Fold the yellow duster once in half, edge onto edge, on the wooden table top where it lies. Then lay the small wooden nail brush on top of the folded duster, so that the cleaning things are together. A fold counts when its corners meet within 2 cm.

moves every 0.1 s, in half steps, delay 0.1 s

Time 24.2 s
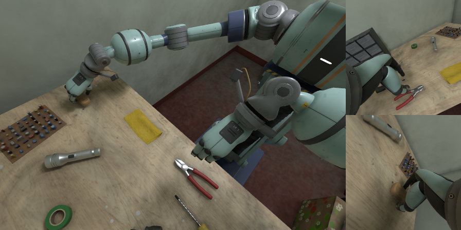C556 R415638359468591525439500421028t515517624i515577625m506544574r490541566e514592413 L528598290487598512570500572018t515476624i515430625m506456574r490460566e624555261

Rt500501500i500499500m500499500r500499500
Rt499499500i499500500m500500501r500500501
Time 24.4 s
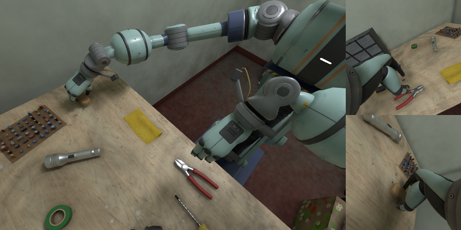C556 R415638359468591525439500421020t516522624i516570625m506544573r490540565e514592413 L528598290487598512570500572018t515476624i515430625m506456574r490460566e624555261

Rt500506499i501493499m500500501r500500501
Rt501515497i502484496m500500497r500500497
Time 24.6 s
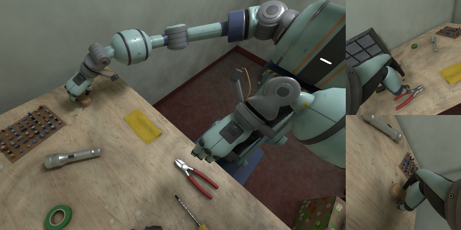C556 R415638359468591525439500421022t515521624i515572625m506543574r490540566e514592413 L528598290487598512570500572018t515476624i515430625m506456574r490460566e624555261

Rt502519496i503481495r500500497
R507492503i502482495m500500497r500500497
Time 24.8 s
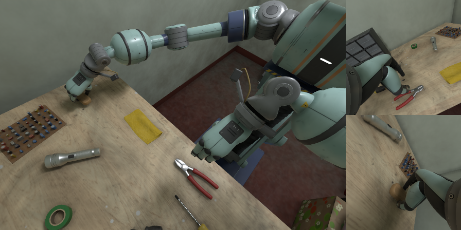C556 R415638359468591525439500421018t515523624i516569625m506543572r490540564e514592413 L528598290487598512570500572018t515476624i515430625m506456574r490460566e624555261

R507480503t502519495i502482495m500500497r500500497
R505464504t501519495m500500497
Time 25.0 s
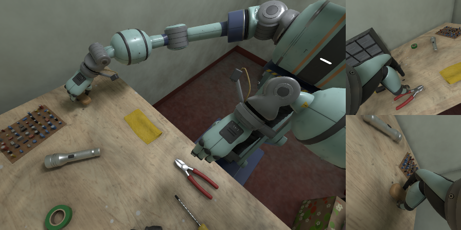C556 R415638359468591525439500421018t515523624i516569625m506543570r490540562e514592413 L528598290487598512570500572018t515476624i515430625m506456574r490460566e624555261

R505450504m500500497r500500497
R506454505m500500497r500501497
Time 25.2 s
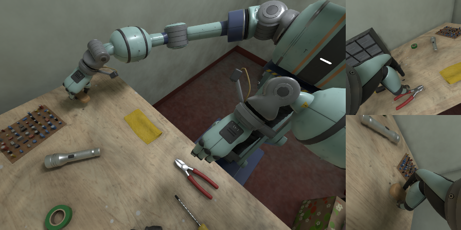C556 R415634359468591525439500421018t515524624i516569625m506543568r490540560e514591414 L528598290487598512570500572018t515476624i515430625m506456574r490460566e624555261

R505474504
Rm500500497r500501498
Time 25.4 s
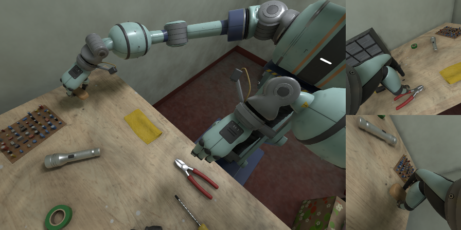C556 R415629359468591525439500421018t515524624i516569625m506543567r490541558e514589414 L528598290487598512570500572018t515476624i515430625m506456574r490460566e624555261

hold
R507498503
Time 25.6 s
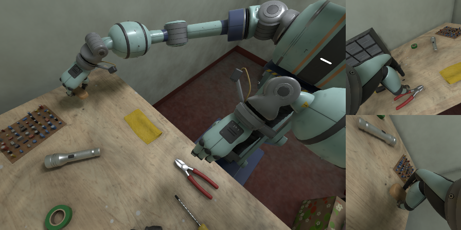C556 R415629359468591525439500421018t515524624i516569625m506544565r490541557e514589414 L528598290487598512570500572018t515476624i515430625m506456574r490460566e624555261

Rt502518495m500501498r500501499
hold
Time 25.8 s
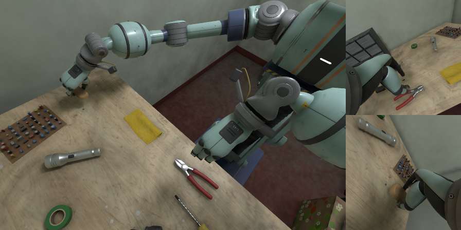C556 R415629359468591525439500421018t515524624i516569625m506544564r490541557e514589414 L528598290487598512570500572018t515476624i515430625m506456574r490460566e624555261

R513494501
R529488492500502500500e497496485
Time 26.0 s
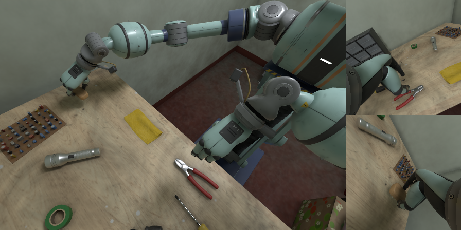C556 R416629359468591525439500421018t515524624i516569625m506544563r490542556e514589414 L528598290487598512570500572018t515476624i515430625m506456574r490460566e624555261

R546484483500504500500
R563480476498506501500
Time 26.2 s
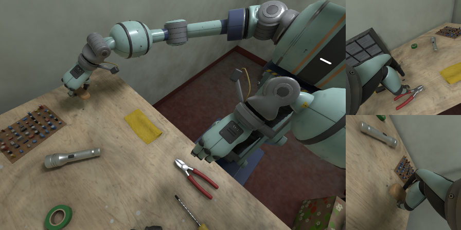C556 R419628358468591525439500421018t515524624i516569625m506544563r490542556e514589416 L528598290487598512570500572018t515476624i515430625m506456574r490460566e624555261

R577482471498506501500
R587486467500506500500
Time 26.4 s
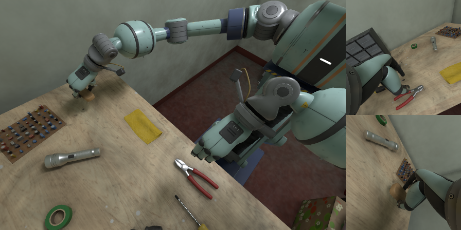C556 R426626355468591525437499422018t515524624i516569625m506544563r490542556e514589420 L528598290487598512570500572018t515476624i515430625m506456574r490460566e624555261

R593492465
R595496461499504498500
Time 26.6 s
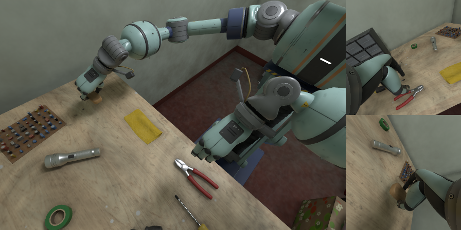C556 R435625351468591526436500423018t515524624i516569625m506544563r490542556e515590423 L528598290487598512570500572018t515476624i515430625m506456574r490460566e624555261

R593498465499506498500
R593498462499506498500
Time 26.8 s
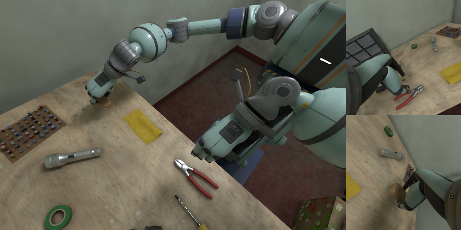C556 R444625347469591526435499424018t515524624i516569625m506544563r490542556e516591425 L528598290487598512570500572018t515476624i515430625m506456574r490460566e624555261

R593498462500504500500
R593498462500504500500e498518462
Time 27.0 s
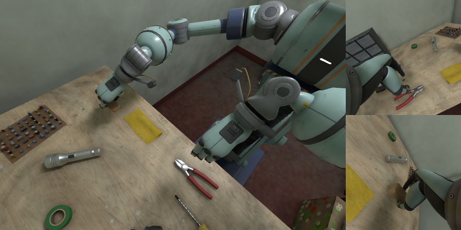C556 R454625343469591527433499426018t515524624i516569625m506544563r490542556e517592426 L528598290487598512570500572018t515476624i515430625m506456574r490460566e624555261

R593502462500506500500e498518458
R593508462
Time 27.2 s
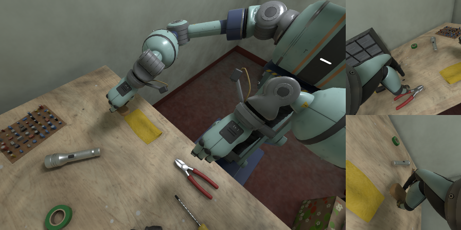C556 R463625339470591527432499427018t515524624i516569625m506544563r490542556e517594424 L528598290487598512570500572018t515476624i515430625m506456574r490460566e624555261

R584522466501504497500
R568536475501506497500
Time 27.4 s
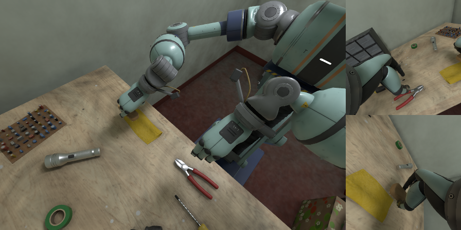C556 R473626335470591528431499428018t515524624i516569625m506544563r490542556e517595422 L528598290487598512570500572018t515476624i515430625m506456574r490460566e624555261

R548542481500506500500
R535542488500504500500
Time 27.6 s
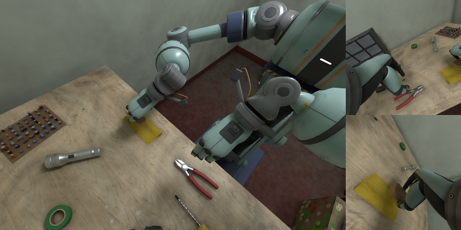C556 R479631332471591528429500430018t515524624i516569625m506544563r490542556e517598419 L528598290487598512570500572018t515476624i515430625m506456574r490460566e624555261

R521534495500504500500
R510522498500504500500
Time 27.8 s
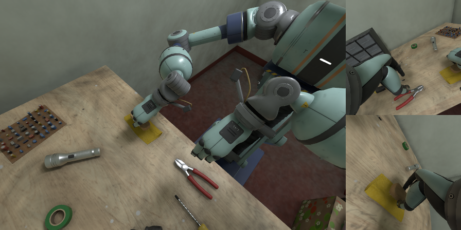C556 R482635331472591529428500430018t515524624i516569625m506544563r490542556e518601418 L528598290487598512570500572018t515476624i515430625m506456574r490460566e624555261

R507512500500504500500
hold
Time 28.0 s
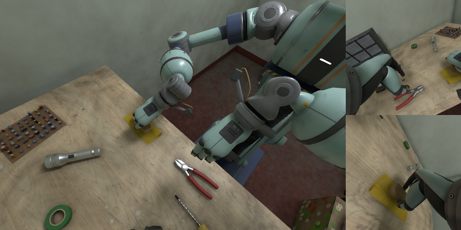C556 R483637331472591530427500432018t515524624i516569625m506544563r490542556e519603417 L528598290487598512570500572018t515476624i515430625m506456574r490460566e624555261

hold
hold
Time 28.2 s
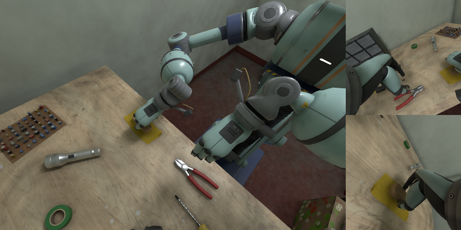C556 R483638331472591530427500432018t515524624i516569625m506544563r490542556e519603417 L528598290487598512570500572018t515476624i515430625m506456574r490460566e624555261

hold
R501498502t501509498i500491498
Rt499500500i500499500
Rt500499500i500501500
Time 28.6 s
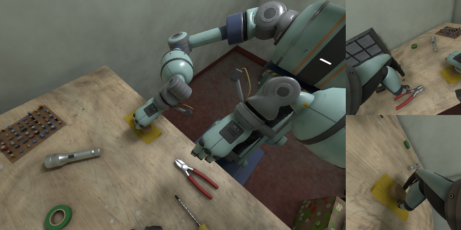C556 R483638331472591530427500432019t515523624i515569625m506544563r490542556e519603417 L528598290487598512570500572018t515476624i515430625m506456574r490460566e624555261

hold
Rt501500500i500501500
Rt500499500
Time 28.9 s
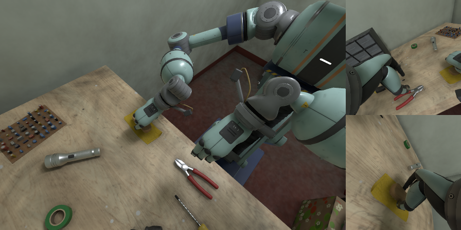C556 R483638330472591530427500432021t515522624i516571625m506544563r490542556e519603417 L528598290487598512570500572018t515476624i515430625m506456574r490460566e624555261

Rt500495500i500505500m500500501
Rt500491500i500509500m500499505r500499505
Rt500493500i500508500m500499506
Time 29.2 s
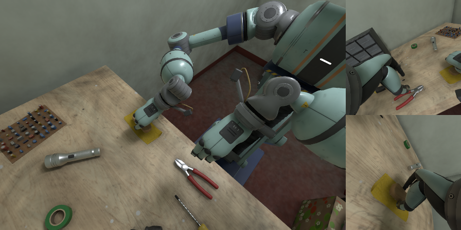C556 R483638330472591530427500432023t515520624i516572625m506544563r490542556e519603417 L528598290487598512570500572018t515476624i515430625m506456574r490460566e624555261

Rm500500506r500499505
Rm500500506r500499505
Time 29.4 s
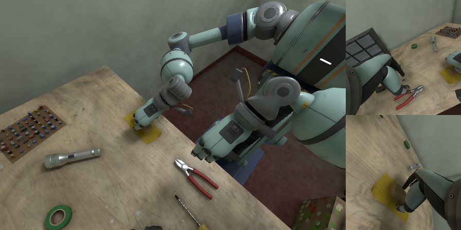C556 R483638330472591530427500432032t515515624i516579625m506544567r490541560e519603417 L528598290487598512570500572018t515476624i515430625m506456574r490460566e624555261

Rm500500505r500499505
R502488503m500500504
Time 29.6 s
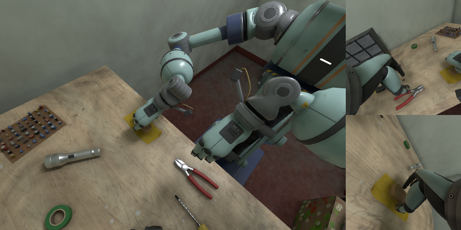C556 R483638330472591530427500432033t515514624i515580625m506544570r490541562e519603417 L528598290487598512570500572018t515476624i515430625m506456574r490460566e624555261

R502470503
R499446506
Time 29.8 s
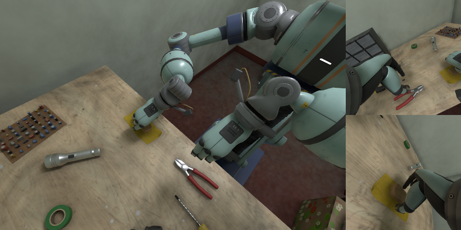C556 R483637331472591530427500432033t515513624i515580625m506543573r490540566e519603417 L528598290487598512570500572018t515476624i515430625m506456574r490460566e624555261

R497430509
R490418521
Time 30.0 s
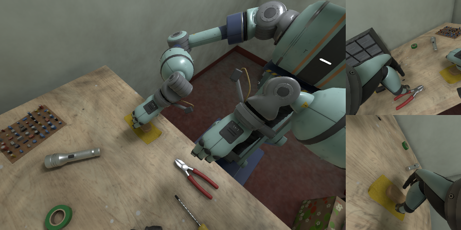C556 R483634331472591530427500432034t515513624i515580625m506544574r490540566e518601416 L528598290487598512570500572018t515476624i515430625m506456574r490460566e624555261

R481414535
R471418549
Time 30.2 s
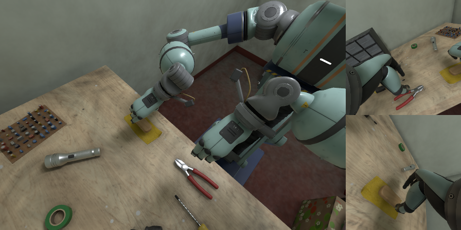C556 R482624332472591530427500432034t515513624i515580625m506544574r490540566e517598417 L528598290487598512570500572018t515476624i515430625m506456574r490460566e624555261

R469428553e490462517
R471442549
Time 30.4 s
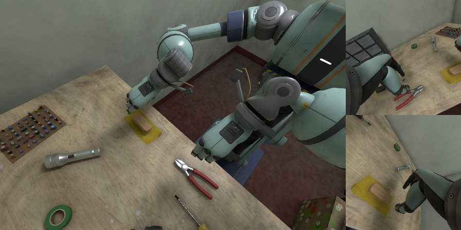C556 R479615337472591530427500432034t515513624i515580625m506544574r490540566e516594420 L528598290487598512570500572018t515476624i515430625m506456574r490460566e624555261

R475452541
R483468529
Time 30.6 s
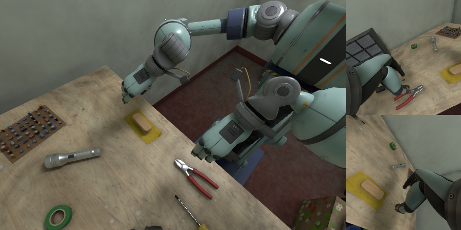C556 R475609342472591530427500432034t515513624i515580625m506544574r490540566e515590424 L528598290487598512570500572018t515476624i515430625m506456574r490460566e624555261

R493482515
hold
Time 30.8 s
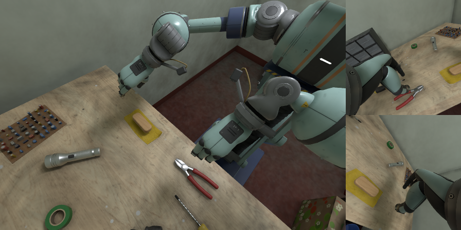C556 R473606345472591530427500432034t515513624i515580625m506544574r490540566e515588426 L528598290487598512570500572018t515476624i515430625m506456574r490460566e624555261

hold
hold
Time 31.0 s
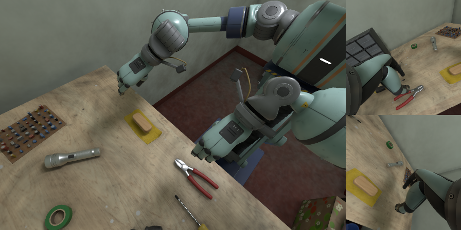C556 R473605345472591530427500432034t515513624i515580625m506544574r490540566e515588426 L528598290487598512570500572018t515476624i515430625m506456574r490460566e624555261

hold
hold
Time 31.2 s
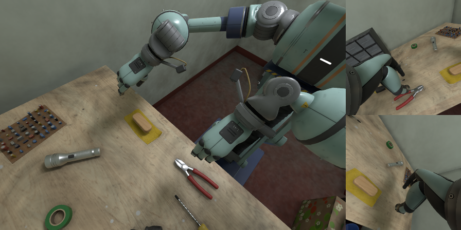C556 R473605345472591530427500432034t515513624i515580625m506544574r490540566e515588426 L528598290487598512570500572018t515476624i515430625m506456574r490460566e624555261

hold
hold
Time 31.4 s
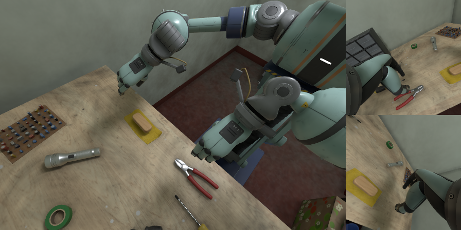C556 R473605345472591530427500432034t515513624i515580625m506544574r490540566e515588426 L528598290487598512570500572018t515476624i515430625m506456574r490460566e624555261

hold
hold
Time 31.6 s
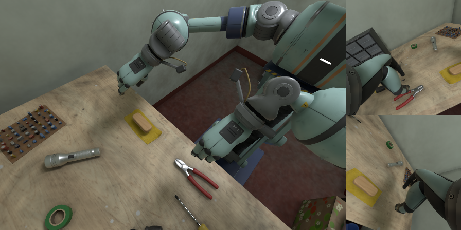C556 R473605345472591530427500432034t515513624i515580625m506544574r490540566e515588426 L528598290487598512570500572018t515476624i515430625m506456574r490460566e624555261

done
